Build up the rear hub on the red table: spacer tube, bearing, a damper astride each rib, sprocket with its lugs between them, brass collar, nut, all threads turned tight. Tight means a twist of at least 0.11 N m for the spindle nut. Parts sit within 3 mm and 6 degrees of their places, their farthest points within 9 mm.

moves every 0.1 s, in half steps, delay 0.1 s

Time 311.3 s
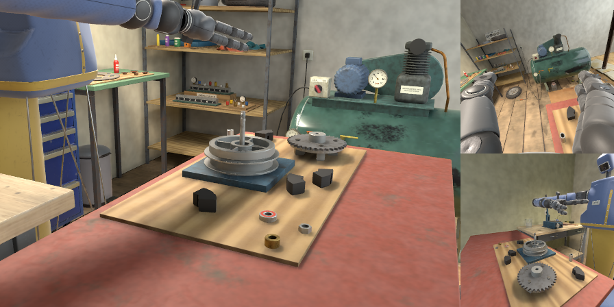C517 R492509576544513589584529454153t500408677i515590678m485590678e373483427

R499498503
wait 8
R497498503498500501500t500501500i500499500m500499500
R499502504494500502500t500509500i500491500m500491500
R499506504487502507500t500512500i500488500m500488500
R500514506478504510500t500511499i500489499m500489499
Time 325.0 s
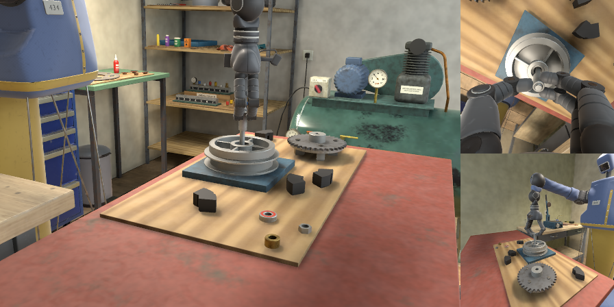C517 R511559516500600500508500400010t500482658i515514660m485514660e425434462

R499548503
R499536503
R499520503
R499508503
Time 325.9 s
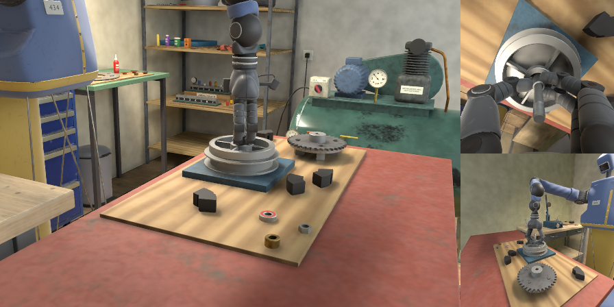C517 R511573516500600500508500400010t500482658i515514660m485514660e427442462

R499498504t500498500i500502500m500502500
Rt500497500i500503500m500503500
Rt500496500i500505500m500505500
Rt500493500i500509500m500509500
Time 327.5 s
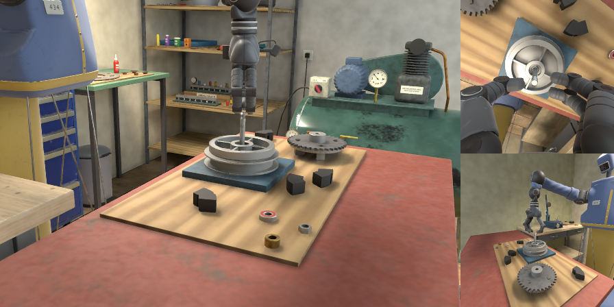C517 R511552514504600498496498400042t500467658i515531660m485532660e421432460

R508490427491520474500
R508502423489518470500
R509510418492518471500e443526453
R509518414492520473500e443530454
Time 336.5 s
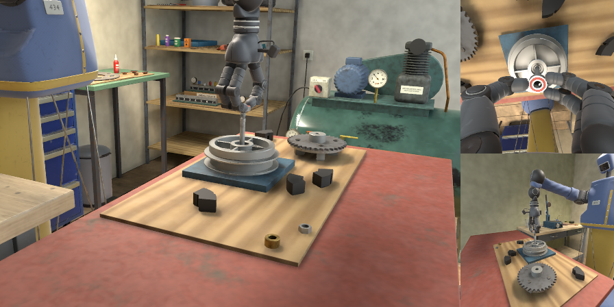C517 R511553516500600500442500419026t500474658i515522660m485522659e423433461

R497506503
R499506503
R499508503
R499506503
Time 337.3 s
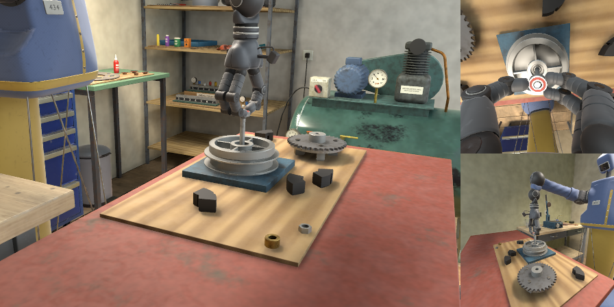C517 R511556516500600500442500419026t500474658i515522660m485522659e423435461

R499504503
R499514503
R499526503
R499536503e511520502
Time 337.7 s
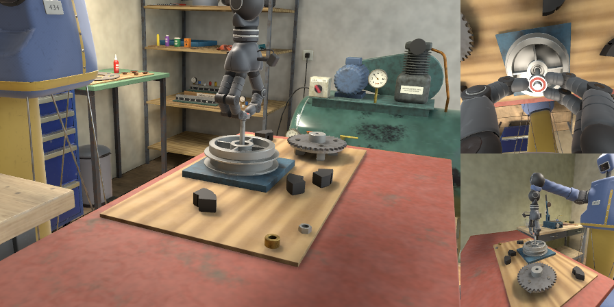C517 R511559516500600500442500419026t500474658i515522660m485522659e424436461

R499540503
R499540503
R499536503
R499532503
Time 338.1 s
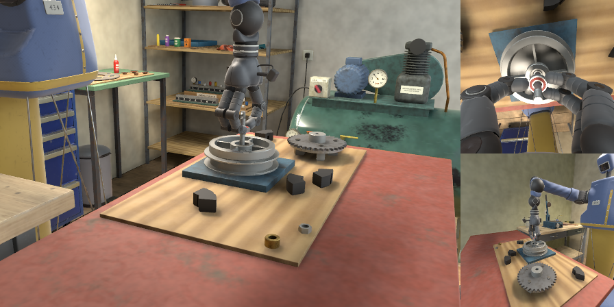C517 R511568516500600500442500419025t500474658i515522659m485522659e426440461

R497524503
R499516503
R499508503
R499504503m500498500
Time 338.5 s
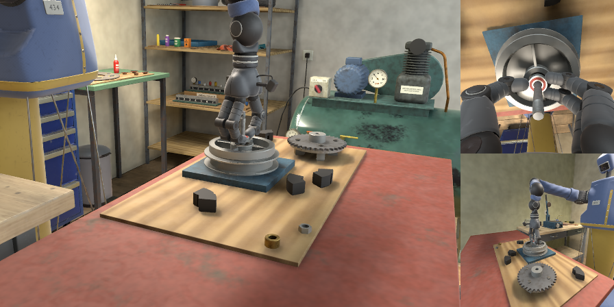C517 R511573516500600500442500419026t500474658i515522659m485522659e427443461

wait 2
Rt500502499i500498500m500498500
Rt500501500i500499500m500499500
Rt500499500i500501500m500501500
Rt500498500i500502500m500502500
Rt500496500i500504500m500504500
Rt500495500i500505500m500505500
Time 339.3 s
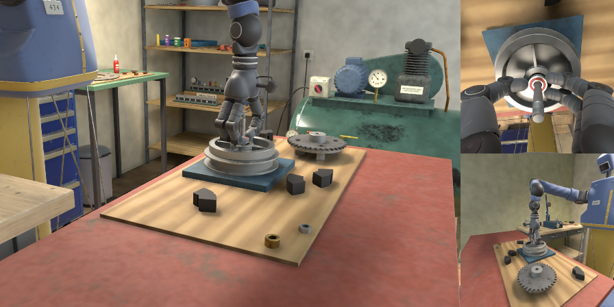C517 R511573516500600500442500419029t500473658i515523660m485524659e427444461

Ri500506500m500506500
Rt500498500
hold
hold
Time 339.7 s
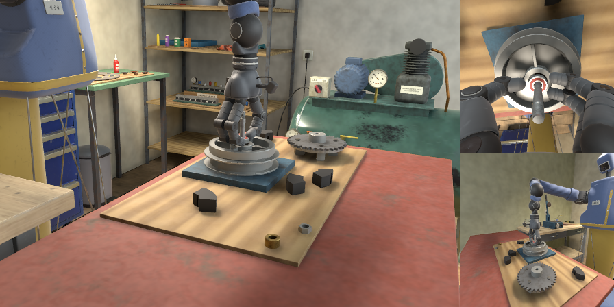C517 R511573516500600500442500419039t500468658i515530660m485530660e427444461

hold
R499488503
R499480504
R499478504
R499482504
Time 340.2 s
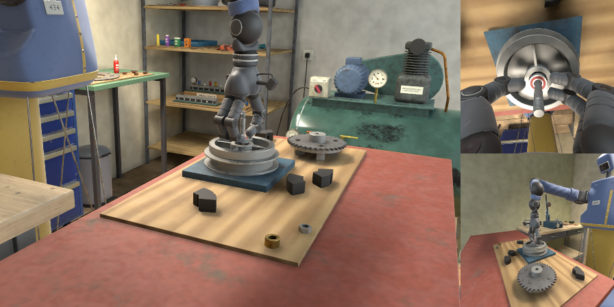C517 R511571516500600500442500419039t500468658i515530660m485530660e427443461

R499488503
R499492503
hold
hold
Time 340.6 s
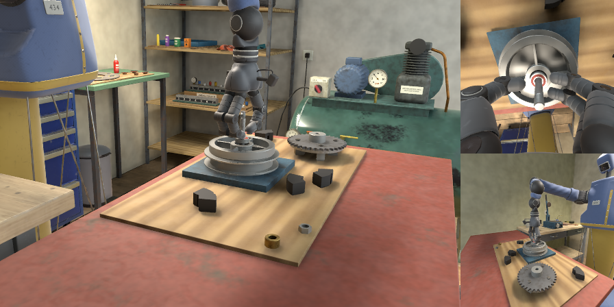C517 R511569516500600500442500419039t500468658i515530660m485530660e426442461

hold
Rt500511500i500492500m500492500
Rt500514500i500488500m500489500
Rt500513500i500488500m500489500
Rt500497500i500501500m500501500
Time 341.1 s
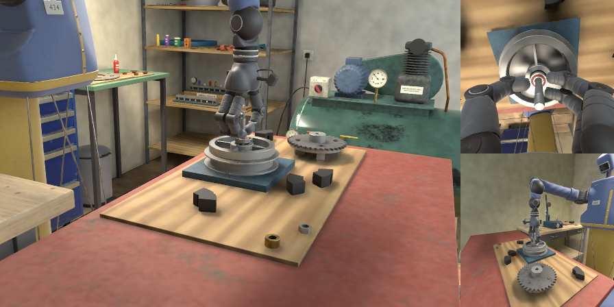C517 R511569516500600500442500419021t500479659i515522660m485523660e426442461

Rt500500498i500498499m500498499
Rt500497500i500496500m500497500
Rt500503500i500495500
Rt500504501i500496501m500496501
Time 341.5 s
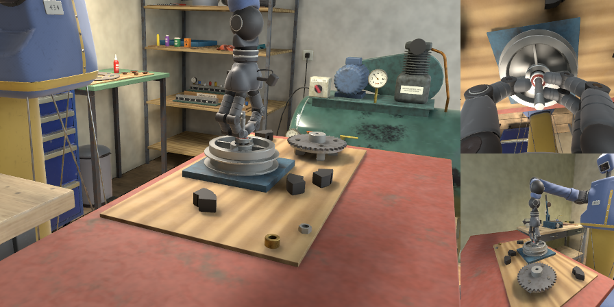C517 R511569516500600500442500419018t500478658i515518660m485519659e426442461

Rt500505500i500498500m500497500
Rt500503499i500497499m500497499
Rt500509495i500491496m500492496
Rt500501499i500498499m500499499
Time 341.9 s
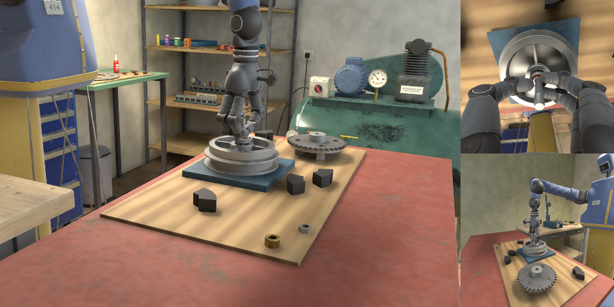C517 R511569516500600500442500419010t500483658i515515660m485515659e426442461

R499502503t500504498i500496498m500496499
R499510503t500497502i500504502m500503502
R499518503t500497503i500504502m500502502
R498522501t500496504
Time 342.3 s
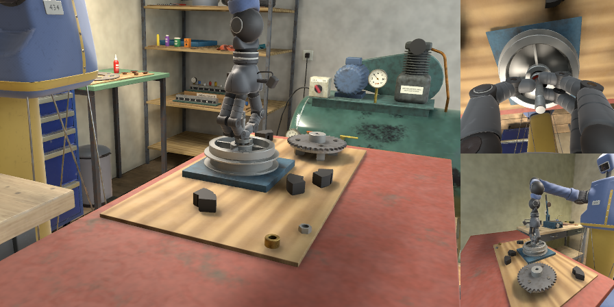C517 R511571516500600500442500419004t500485657i515511658m485512658e427442461

R498528501t500497503i500504503m500503503
R498536501i500505504m500504504e510518503
R498544501t500496504m500505505
R498546501i500506505
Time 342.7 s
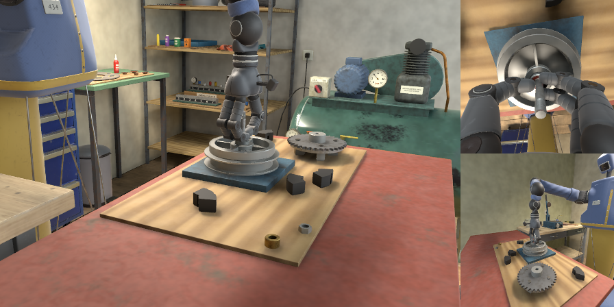C517 R511573516501600500442500419005t500485657i515512657m485512657e428443461

R496542501t500496505i500507506m500506506
R496534499t500495505i500507506m500506506
R496534499t500494506
Rt500494507i500508507m500507507
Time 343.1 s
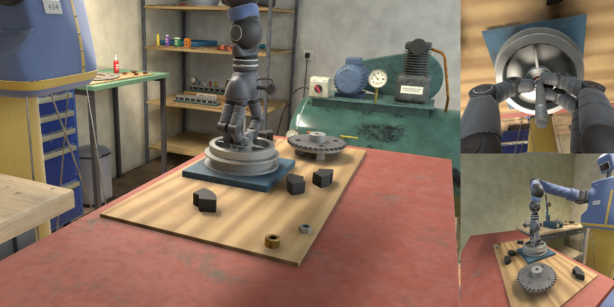C517 R511574517501600500442500419005t500486656i515513657m485513657e428445462

Rt500493507
Rt500493508i500509508m500508508
Rt500492508m500508508
R496524499t500481507i500520507m500519508
R496506499t500469507i500532506m500531507
R497482499500498500500t500462508i500541508m500537509
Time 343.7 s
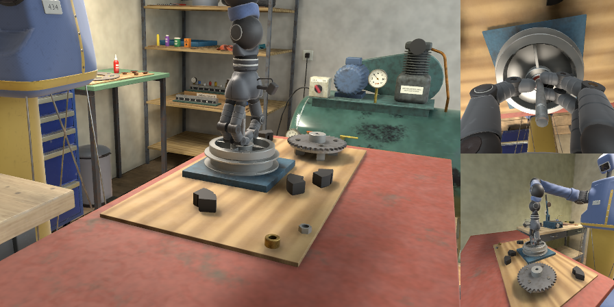C517 R512574517501600500442500419007t500485657i515514659m485514659e428444462

R497458497499496498500t500465506i500536506m500537507
R507448489497494491500t500490502i500518503m500526504
R520454478493492481500t500508499i500493499m500497499
R526474472493492479500t500514498i500484498m500484497
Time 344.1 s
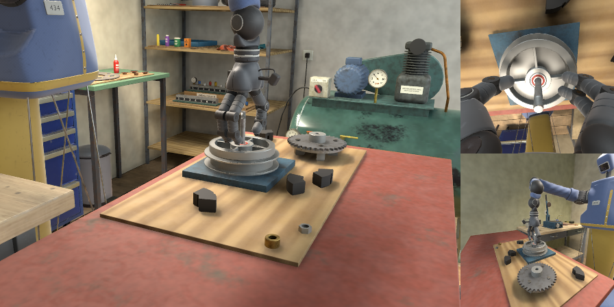C517 R513568515503600499444501417087t500446665i515555667m485555668e425440460

R525488474493494481500t500511498i500485498m500482497
R523498475492496484500t500505499i500491499
R525502474492496484500e487504488
R536504464493494486500e492508490
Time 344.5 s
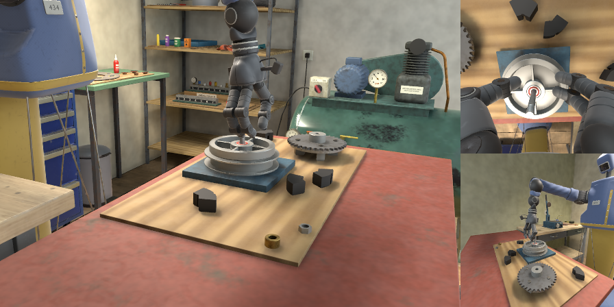C517 R519564508517598494449504414057t500460664i515539665m485539665e421439457

R554510444495490491500e503516497
R565518432499488503500e526524512
R567524431505490520500t500500499e553526536
R562522442508492527500e572534553
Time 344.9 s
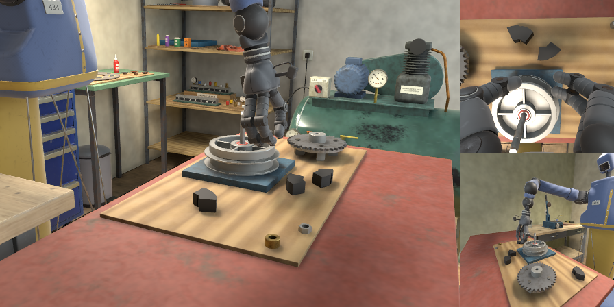C517 R530567497521597493455504411055t500461664i515538665m485538665e422441457

R550522455506492528500e575552554
R533518469505494520500e560550544
R517516481502496512500e544536535
R505518490500498506500
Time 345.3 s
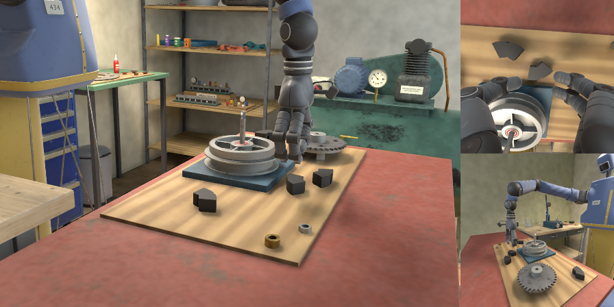C517 R541573487503600500459501409055t500461663i515538665m485538665e435449467

R500524500
R499524503
R499516503
hold
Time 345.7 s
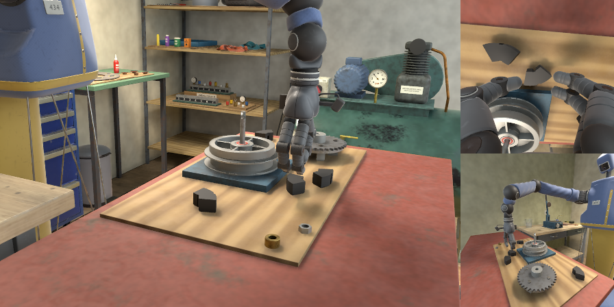C517 R541578485500600500460500408055t500461663i515538665m485538665e439453470

hold
R499496503
hold
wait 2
R499514503
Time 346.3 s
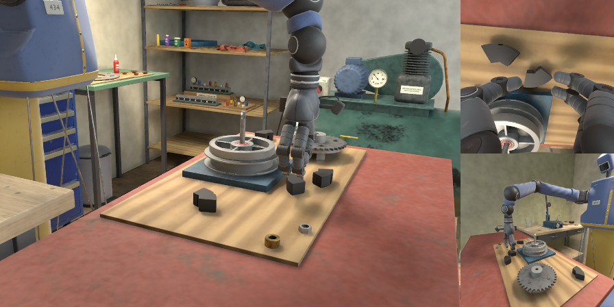C517 R541579485500600500460500408055t500461663i515538665m485538665e439453470

R499532503
R499538503
R499530503
R497518503
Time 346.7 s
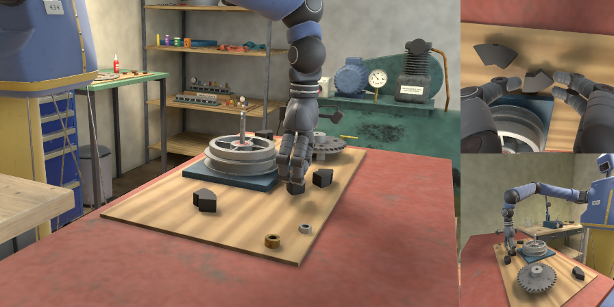C517 R542585485500600500460500408055t500461663i515538665m485538665e440457470

R497508503
hold
hold
hold
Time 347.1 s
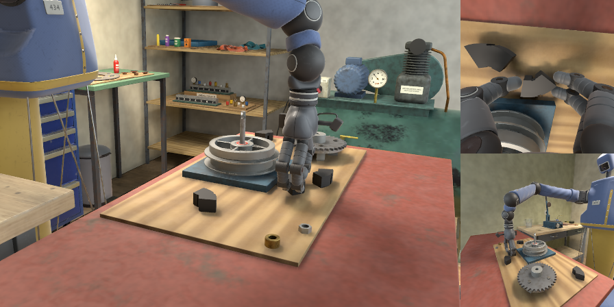C517 R542588485500600500460500408055t500461663i515538665m485538665e440459470

R499482503
R499468503
R499456503
R497456503
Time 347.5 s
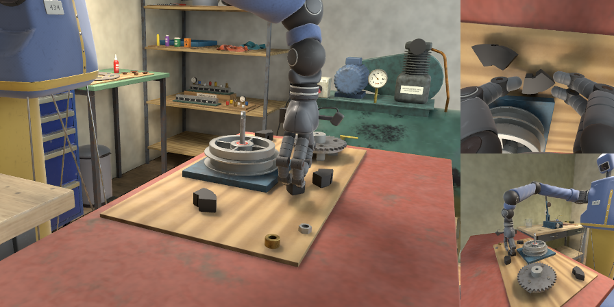C517 R542584485500600500460500408055t500461663i515538665m485538665e440457470

R499460503
R499472503
R499482503
R498490501
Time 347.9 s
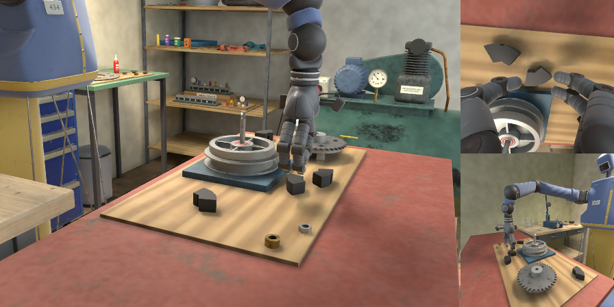C517 R542577485500600500460500408055t500461663i515538665m485538665e439453470

R498494501
hold
hold
R497512503
R497526503
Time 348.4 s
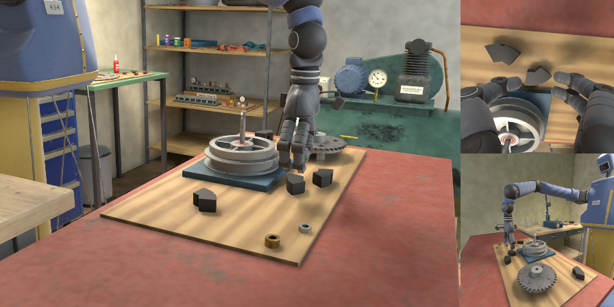C517 R542577485500600500460500408055t500461663i515538665m485538665e439452470

R499536503
R499536503
R497532503
R498520501
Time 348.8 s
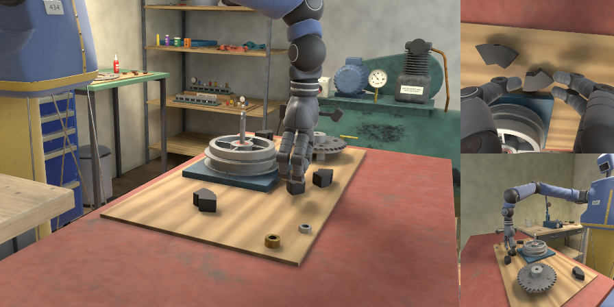C517 R542584485500600500460500408055t500461663i515538665m485538665e440457470

R499510503
R497504503
hold
hold
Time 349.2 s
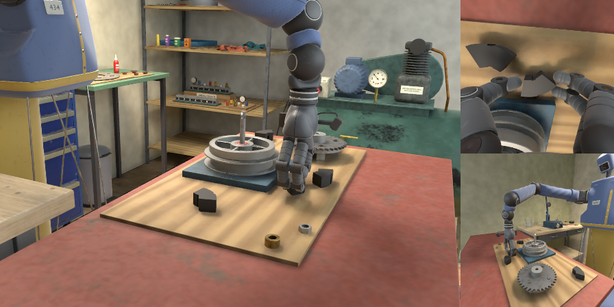C517 R542588485500600500460500408055t500461663i515538665m485538665e440459470

hold
R499482503
R499468503
R499456503
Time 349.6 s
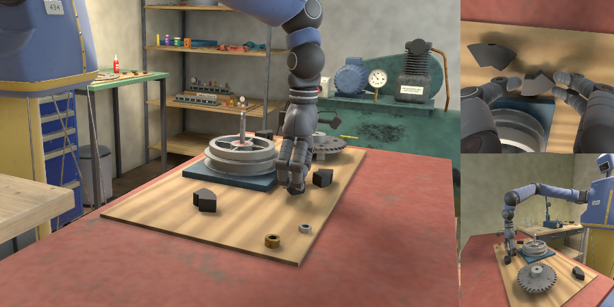C517 R542586485500600500460500408055t500461663i515538665m485538665e440458470

R497456503
R499460503
R499472503
R499482503
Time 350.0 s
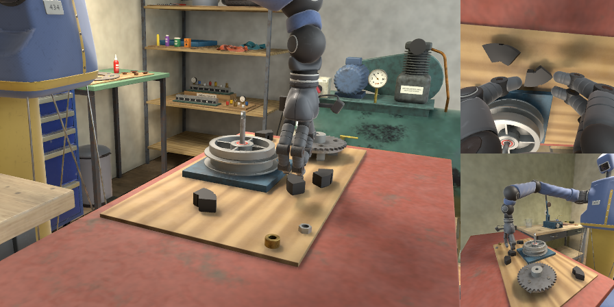C517 R541578485500600500460500408055t500461663i515538665m485538665e439454469

R498488501
hold
R499496503
hold
hold
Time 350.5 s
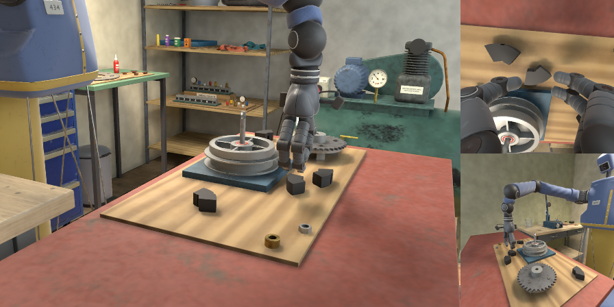C517 R541576485500600500460500408055t500461663i515538665m485538665e438453469

hold
R499510503500498500500
R499526503
R499538503
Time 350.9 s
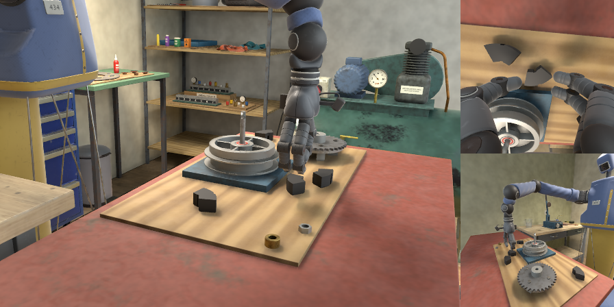C517 R542578485500600500461500408055t500461663i515538665m485538665e439453470

R499540503e514526510
R498532505
R498518505
R497508503
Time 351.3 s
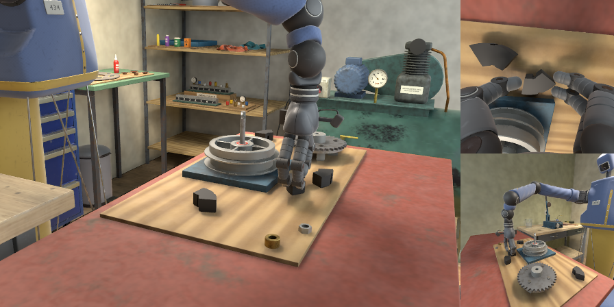C517 R542586486500600500461500408055t500461663i515538665m485538665e440457471

R499504503
hold
hold
hold
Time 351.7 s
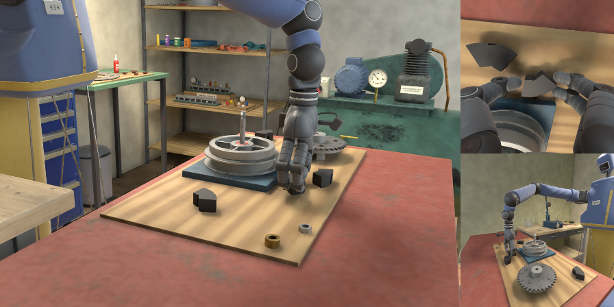C517 R542588486500600500461500408055t500461663i515538665m485538665e441458471

R499482503
R499468503
R499456503
R497454503
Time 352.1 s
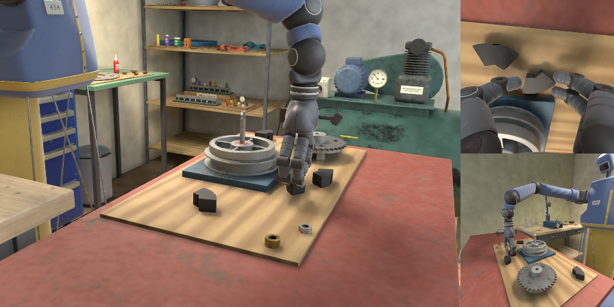C517 R542585486500600500461500408055t500461663i515538665m485538665e440457470

R496460501
R498472501
R500482500
R499490503
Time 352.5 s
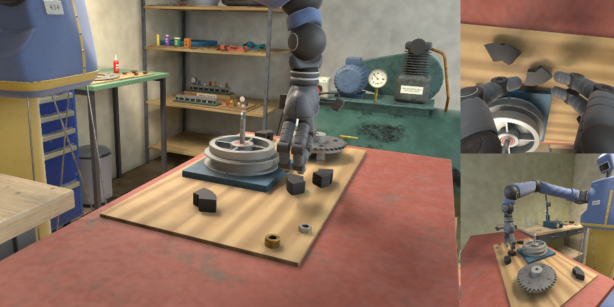C517 R542577486500600500461500408055t500461663i515538665m485538665e439452470

hold
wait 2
R498504501
R499512498500498500500
R499512498
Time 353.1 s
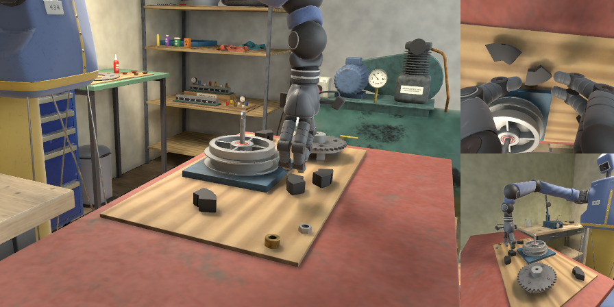C517 R542577485500600500461500408055t500461663i515538665m485538665e439452470

R497504499
hold
hold
hold
